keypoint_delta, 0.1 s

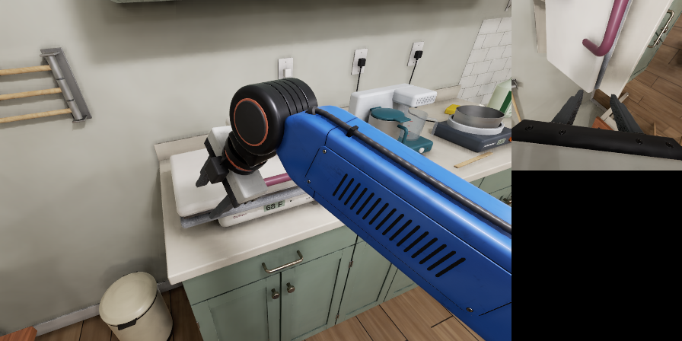R -116 328 405, -49 79 38, 41 59 -69, 64. Camera 540, -3 55 84, 100 5 0

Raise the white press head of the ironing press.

R546491497519480530507493536
